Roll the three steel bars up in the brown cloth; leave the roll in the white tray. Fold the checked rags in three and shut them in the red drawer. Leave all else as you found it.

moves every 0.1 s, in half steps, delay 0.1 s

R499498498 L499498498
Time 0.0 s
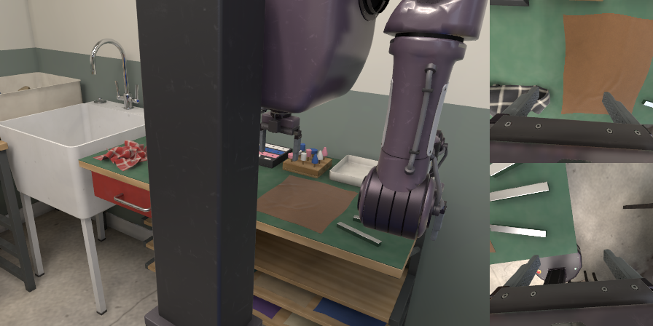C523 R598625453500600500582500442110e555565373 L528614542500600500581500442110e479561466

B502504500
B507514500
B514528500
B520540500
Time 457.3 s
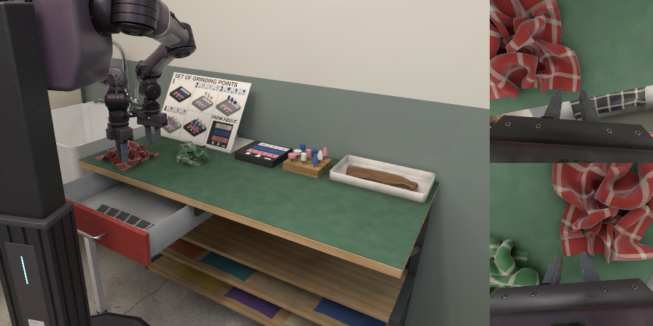C523 R412636620500600501408500539029e449530566 L392637582500600500565500424028e322545581

R501520502 L500518500
R500526500 L500522500
R498528496 L499522498
R500526496 L498522496
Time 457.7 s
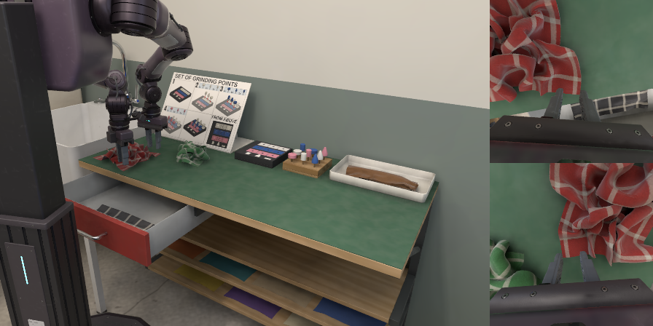C523 R412640621500600500408500539029e446532566 L392641582500600500565500424028e323546580

R498520496 L499520498
R501516497 L499516498
R501512497 L499512498
R500506496 L501506497
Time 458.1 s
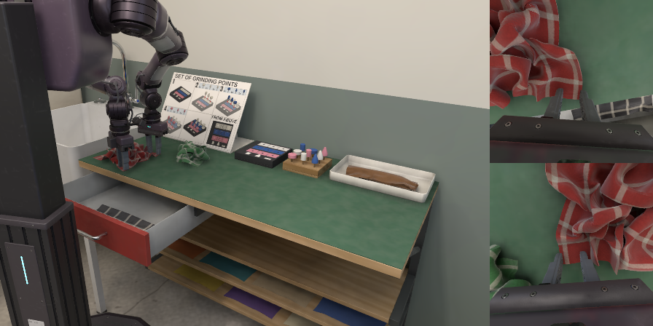C523 R412645621501600500408500539029e442536565 L392645582500600500565500424028e323548579

R500502496500500500497
hold
hold
R500502496498500501509
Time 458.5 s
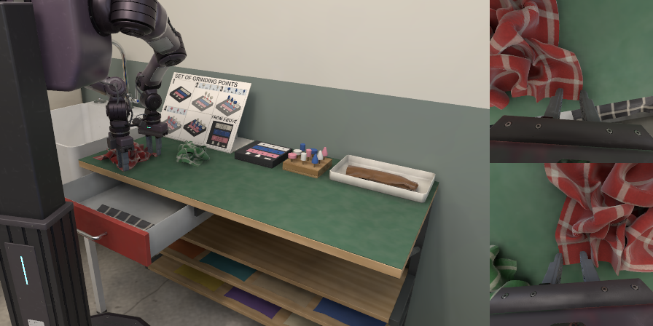C523 R412646621501600501408500539029e441536565 L392646582500600500565500424028e324548579

hold
R502502495500500500500
hold
hold
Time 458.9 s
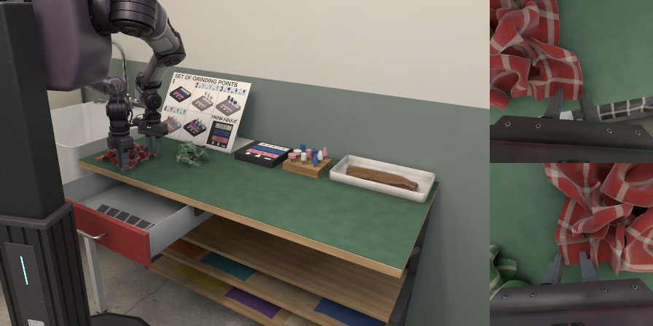C523 R412646621500600500408500538027e441536565 L392646582500600500565500424028e324548579

hold
R502502495500500500496 L501504497500500500495
hold
hold
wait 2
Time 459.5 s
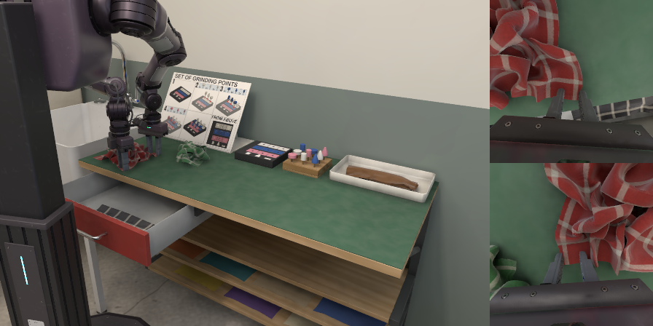C523 R412646621500600500408500538027e441536565 L392646582500600500565500424024e324548579

hold
R500502496500500500495 L500504500500500500496
L498504501
R498502496500500500496 L496504502500500500494
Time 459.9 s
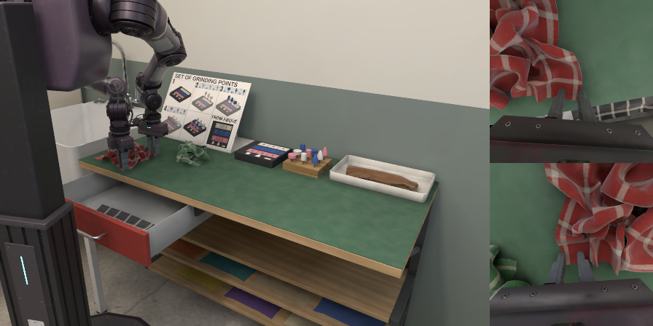C523 R412646621500600500408500538020e441536565 L392646582500600500565500424021e324548579

R496502497
R496502497500500500495 L496504502500500500496
R495502498 L496504504
R495502498500500500497 L495504503500500500496
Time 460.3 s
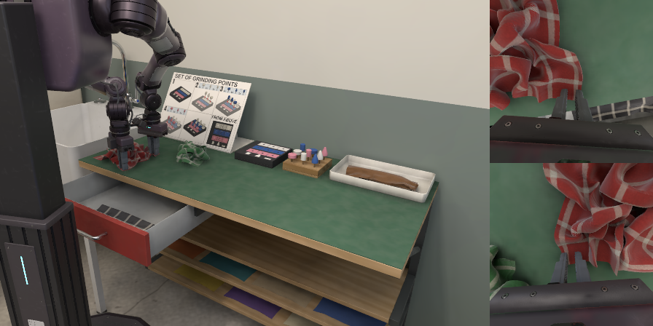C523 R412646621500600501408500538012e441536565 L392646582500600500565500424013e323548579

R495502498 L496504504
R495502498500500500497 L495504503500500500497
R493502499 L494504505
R495502498
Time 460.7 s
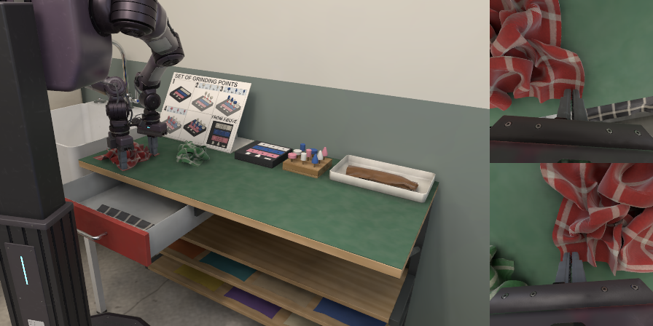C523 R411646621501600500408500538001e439536565 L391646583500600500565500424001e323548579

R495502498 L493504504
R493502499 L492504506
R490502498 L492504506
L490504507
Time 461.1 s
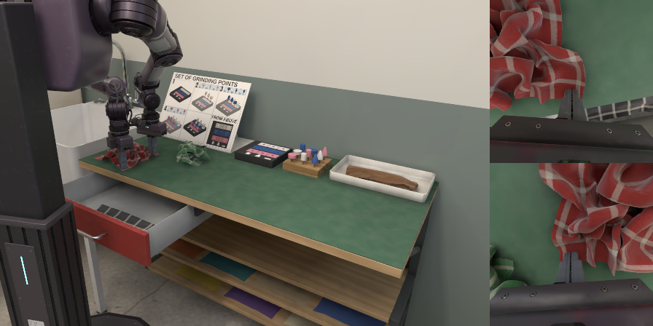C523 R411646622501600500408501538001e438536565 L391646583500600499564499423000e322548579

R493502499
hold
hold
hold
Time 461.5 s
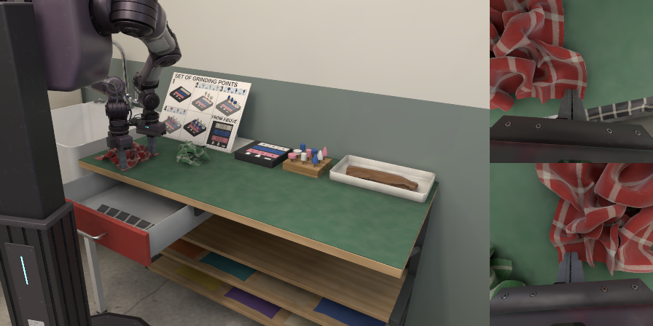C523 R410646622501600500408501538001e437537565 L391646584501600499564499424000e322548579

R494496496 L493496504
R494488496501500502519 L493490504503498501520
R499484498 L498486501
R502482495500500500540 L500484496500500500540
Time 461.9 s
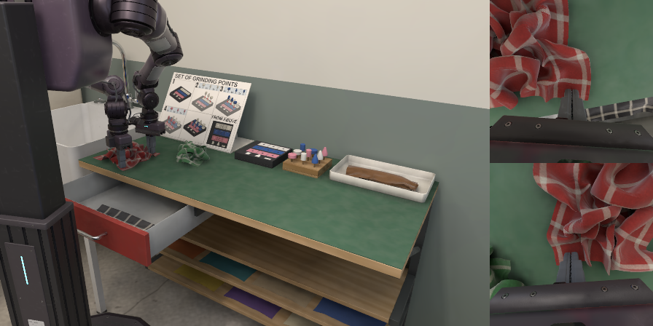C523 R409644622500600501408500538001e439535566 L390644585500600500565500424000e321547580

R503488492500500500540 L502488495500500500540
R504492494500500500540 L504494494500500500535
R503496496500500500533
hold
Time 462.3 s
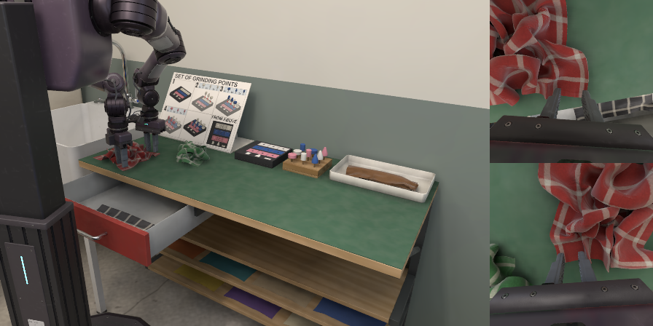C523 R410643622500600500408500538037e441534566 L390643584500600500565500424040e321547580

R499502498 L499502498
R498504496 L499504498
R499506494 L499508498
R500508496 L501510497
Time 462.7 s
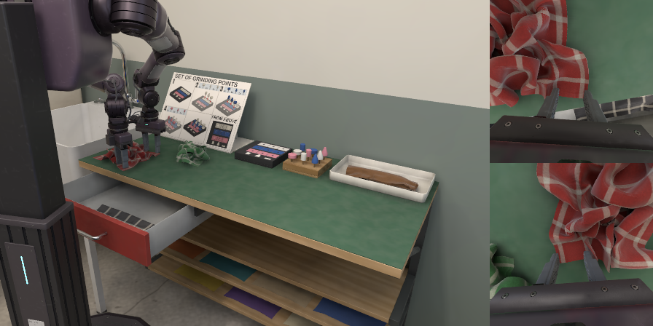C523 R410643622500600500408500538042e440535566 L390644584500600500565500424042e321547580

R501510497 L501510497
R502510495 L499510498
R502506495
hold
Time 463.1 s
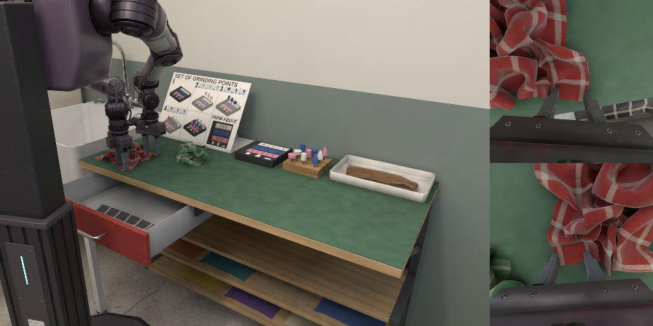C523 R409645622500600501408500538042e438536565 L390646584500600500565500424042e322548579

hold
R502502495500500500496 L499502498500500500496
hold
hold
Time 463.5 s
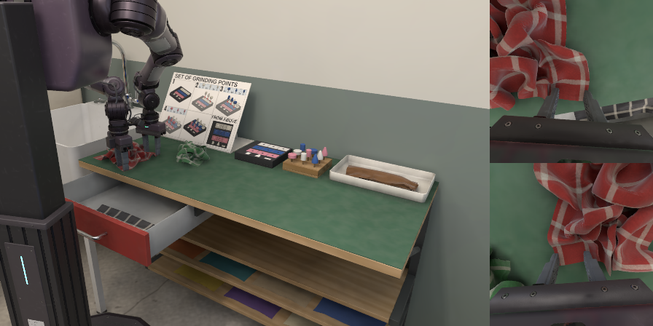C523 R409646622500600501408499538042e438536565 L390646584500600500565500424042e322548579

hold
hold
hold
R502502495499500498497 L499502498500500500496
hold
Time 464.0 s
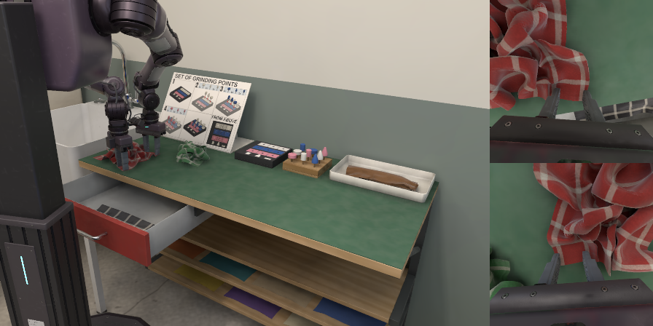C523 R409646622500600501408499538038e438536565 L390646584500600500565500424039e322548579

hold
R502502495500500500496 L499502498500500500496
L497502499
R502502495499500498500
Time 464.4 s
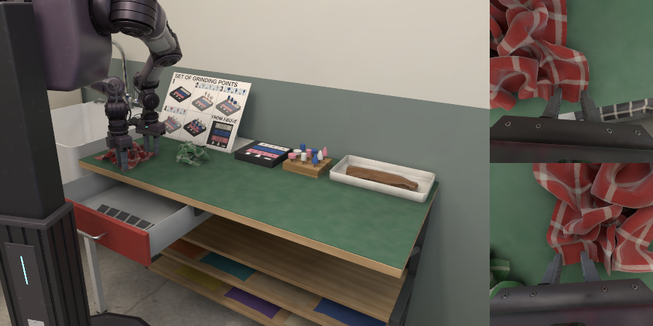C523 R409646622499600501408499538032e438536565 L390646584500600500565500424032e322548579

hold
hold
hold
R502502495500500500496 L497502499501500502496
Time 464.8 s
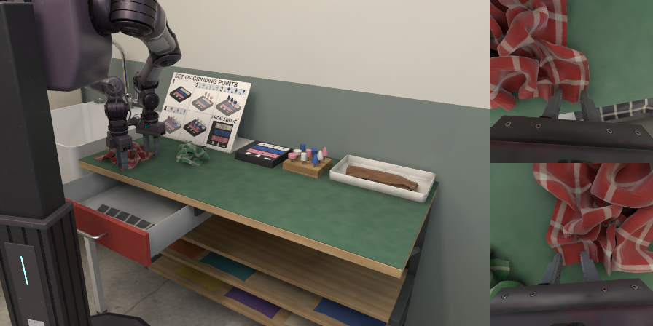C523 R409646622500600500408500538031e437536565 L390646584501600500565500424031e321548579

R500502496
hold
hold
hold
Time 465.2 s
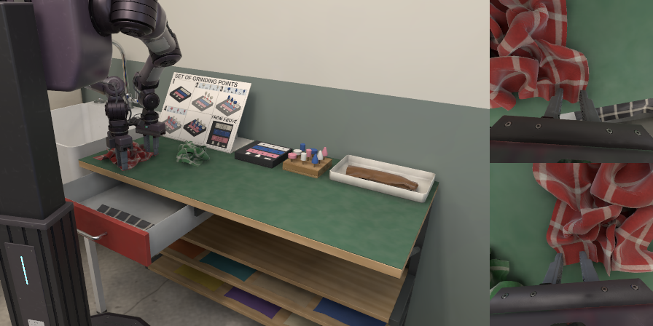C523 R409646622500600500408500538028e437537565 L390646584500600501565500424028e322548579

hold
R500502496500500500496 L497502499500500500496
L496502500
hold
hold
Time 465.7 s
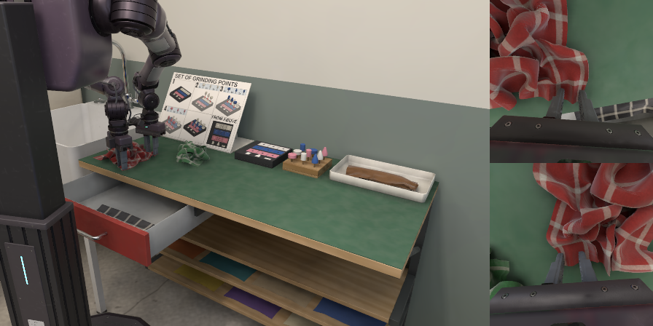C523 R409646622500600500408500538024e437537565 L390646584500600501565500424024e321548579

R498502496500500500496 L497502499498500501497
L496502502
hold
hold
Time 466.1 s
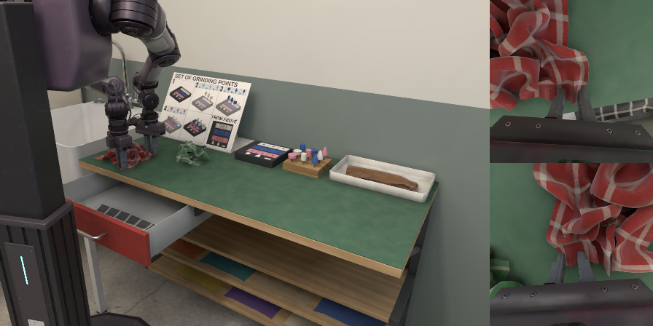C523 R409646622500600500408500538021e436537565 L390646584500600500565500424021e322548579

R498502496500500500496 L497502499503500501496
hold
R498502496 L497502499500500500500
R498502496500500500496 L497502499498500501496
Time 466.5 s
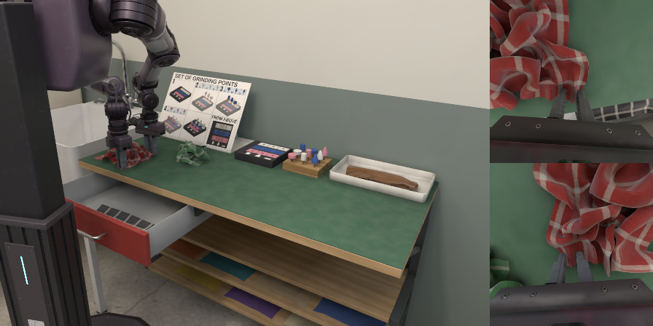C523 R409646622500600500408500538017e436537565 L390646585500600501565500424018e321548579

R496502497 L496502500
hold
hold
R498502496501500502497 L497502499500500500496
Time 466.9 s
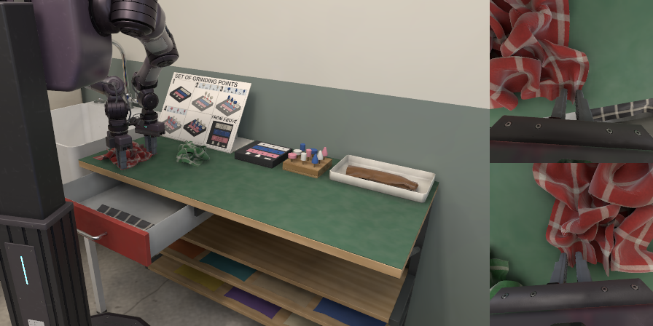C523 R409646622500600500408500538014e435537565 L390646585500600500565500424014e322548579

R496502496501500502497 L496502502
hold
hold
R498502496500500500497 L497502499500500500497
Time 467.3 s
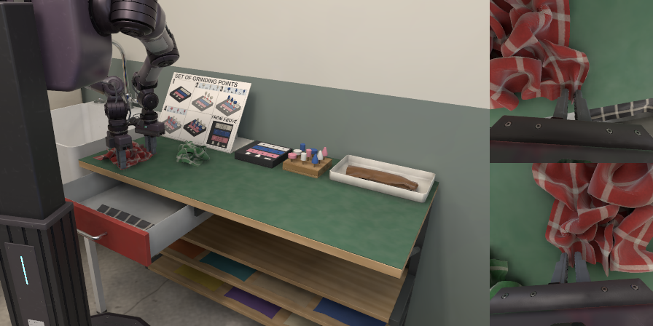C523 R408646623500600500408500539011e435537565 L390646585500600500565500424010e321548579

L496502502500500500507
R497502495
hold
hold
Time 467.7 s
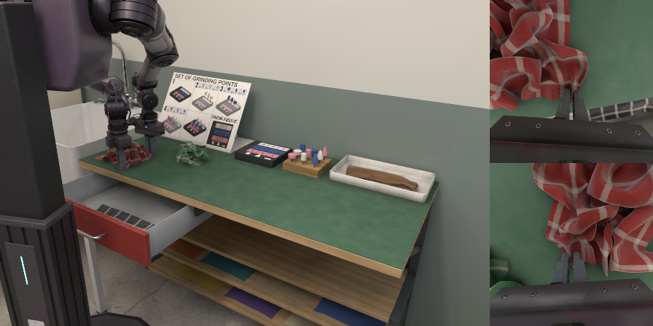C523 R408646623500600500408500539007e435537565 L390646585500600499565499424007e321548579

R498502496500500500497 L496502502503500501497
hold
R496502496500500500504
L496502502500500500506
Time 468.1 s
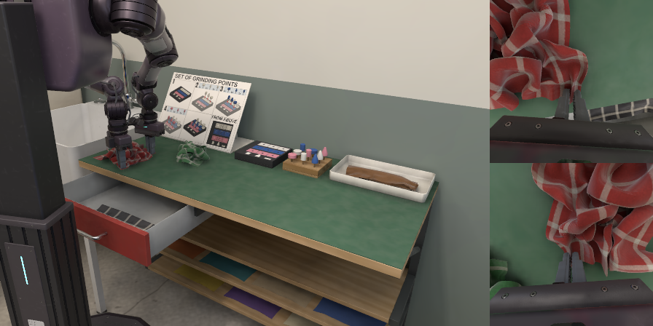C523 R408646623500600500408500539003e434537565 L390646585500600500565500424007e321548579

hold
hold
R498502496501500502495 L495502503501500502495
hold
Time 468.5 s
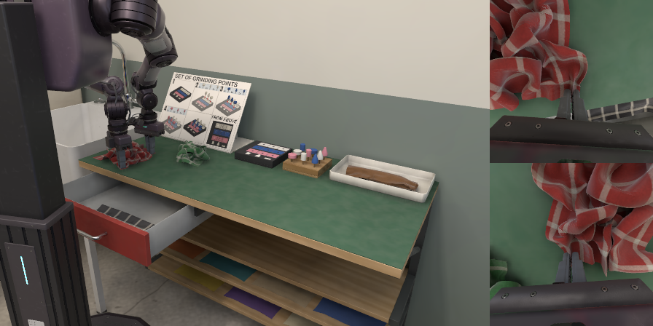C523 R408646623501600500408500539003e435537565 L390646585500600500565500424003e321548579

hold
R496502497
hold
R496502497500498500500
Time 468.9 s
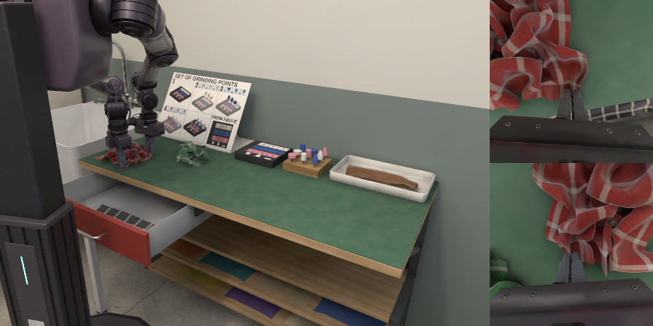C523 R408646623500600500408500539002e434537565 L389646585500600500565500424003e321548579

hold
L495502503
hold
R496502496
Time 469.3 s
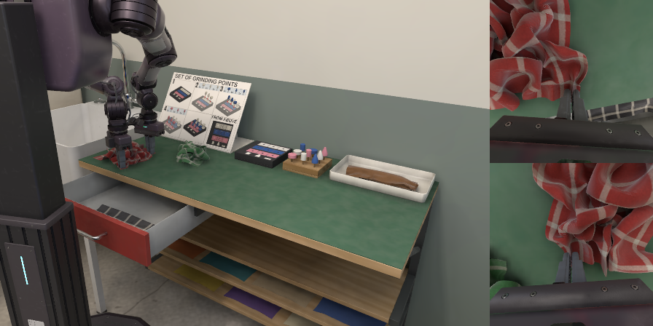C523 R408646623500600500408500538002e434537565 L389646585500600500564500424003e321548579

L495502503
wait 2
R496498496 L495498503
R496494496 L495494503e501492506
R498486496 L498486501e501490506
R500476496 L499478498e498490505
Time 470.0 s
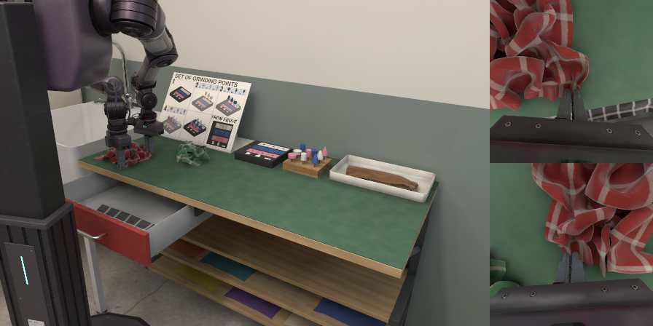C523 R407646623500600500407500538002e435537565 L389645586500600500565500424003e321547580

R502468495500502500500 L498472496e494488505
R505464493500504500500 L496466496e492488506
R506456495500508500500 L491456500e487480511
R508448494500512500500 L486448503e484466517
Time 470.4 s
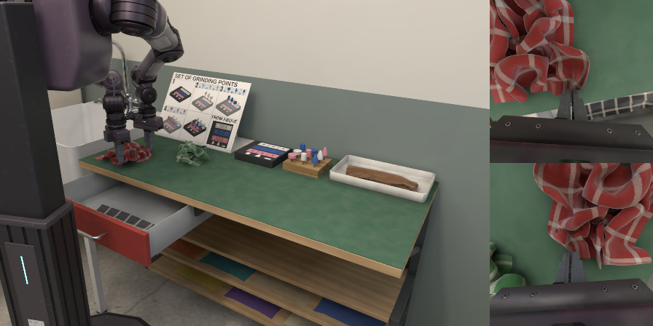C523 R408638623500600500408500540002e442532567 L388638586500600500565500424003e318543582

R511440495500516500500 L481442503e485450523
R513438494500518500500 L479440499e484438526
R512436492498518501500 L478438500e483432524
R512436492500518500500 L479436502e484428521
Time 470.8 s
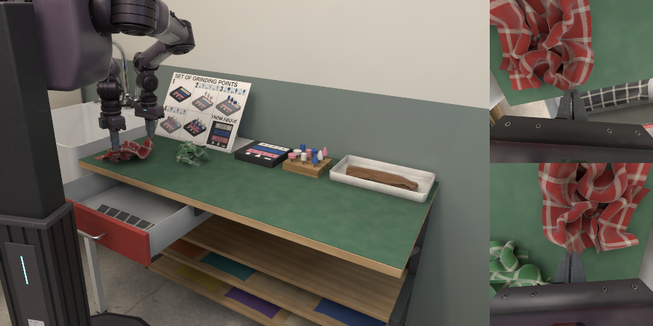C523 R410627622500600501413500550002e449527567 L384627587500600500565500424003e315534586

R513438491500520500500e525468501 L479438502500504500500e486424518
R515440486498524501500e526468498 L479440503500508500500e489426514
R518440482500528500500e528462497 L481440507498512501500e489436510
R518442478500530500500e530456497 L484442508498518501500e491436504
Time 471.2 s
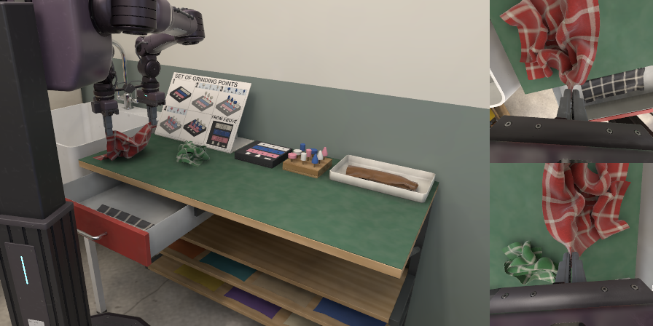C523 R412613621500600500422500563002e457520567 L380613588500600501562500422003e311518589

R521444474500532500500e530452494 L485444510500522500500e487442504
R522446471500534500500e530448492 L485446510500522500500e487444497
R522444471498534501500e524444490 L485446510500524500500e493442495
R522444471498536501500e521444488 L486444512500524500500e492436493
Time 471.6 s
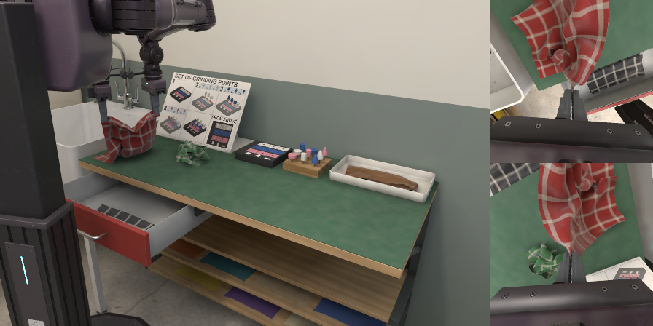C523 R417600615500600501442499582002e467505564 L376600590500600500548500412003e307501589

R520446472500536500500e520446486 L486444512500524500500e495438489
R520444472500534500500e516444483 L486444512500524500500e488452488
R517442471500534500500e515442481 L487442513500524500500e485464487
R516440470497534499500e512442479 L487440515500526500500e490454485
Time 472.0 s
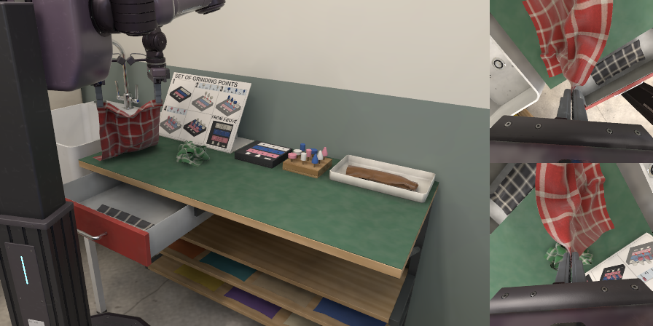C523 R421589610500600501463499593002e472495561 L373589593500600500533500406003e305491587

R511436468497532499500e508440476 L488436517501528502500e497442481
R507432465500530500500e508438471 L492432520501528502500e497448481
R506430463500530500500e509444469 L493430521500530500500e496458482
R507430465500530500500e507448470 L493430521500530500500e497454477
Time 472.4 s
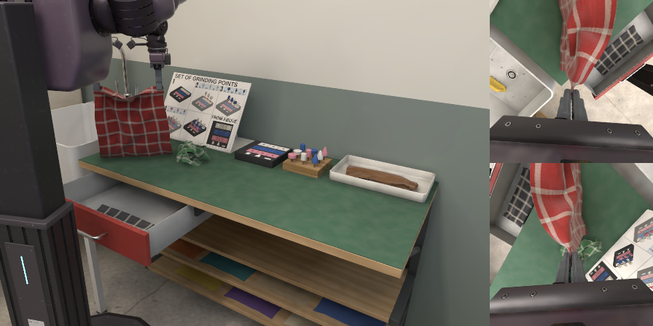C523 R424573603500600501490499599002e476478552 L370573598500600500510500400003e302478582

R505434469500528500500e504454471 L495434521500526500500e504448476
R502442472500524500500e499456471 L495442518500524500500e505458479
R503460479498518501500e497470479 L495458513500518500500
R503474487498512501500 L495474507500512500500
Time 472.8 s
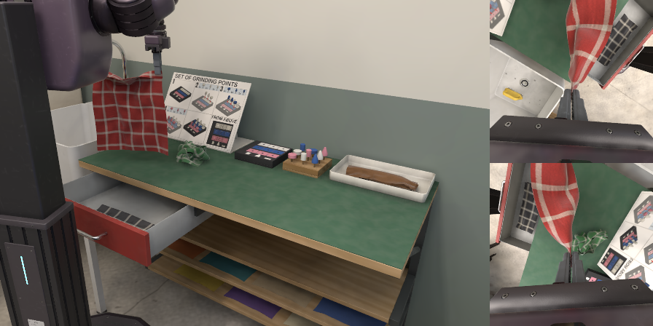C523 R425560597500600501508499600002e477470547 L369560602500600500491500400003e302470577

R501486493 L497488504
hold
R499500498
hold
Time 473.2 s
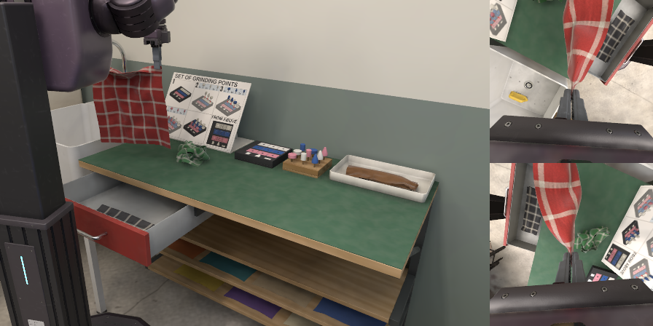C523 R426557595500600500513500599002e478468544 L369557604500600500486500401003e301468576

hold
hold
hold
L500498496
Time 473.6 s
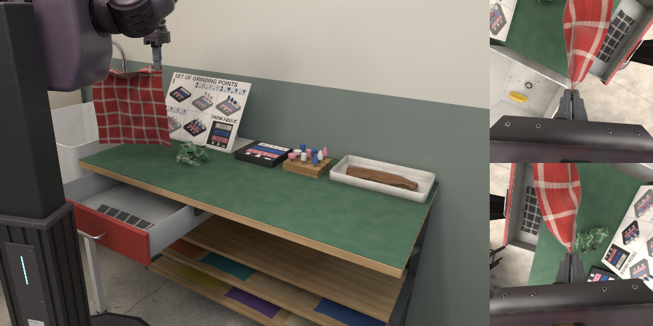C523 R426557595500600500513500599002e477469545 L369557604500600500486500401003e301468576

hold
hold
hold
hold
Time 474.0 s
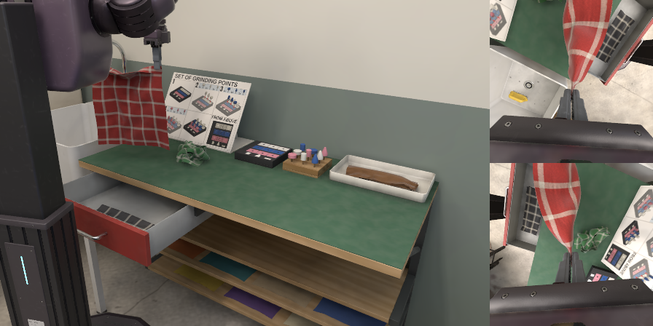C523 R426557596500600500513500599002e477469545 L369557603500600500486500401003e301468576

hold
hold
hold
hold
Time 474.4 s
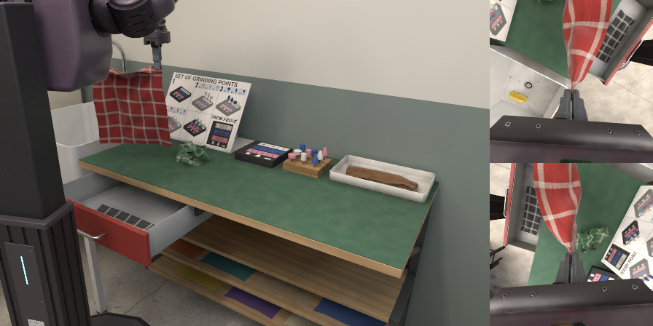C523 R426557595500600500513500599002e477469545 L369557603500600500486500401003e301468576

hold
hold
hold
hold
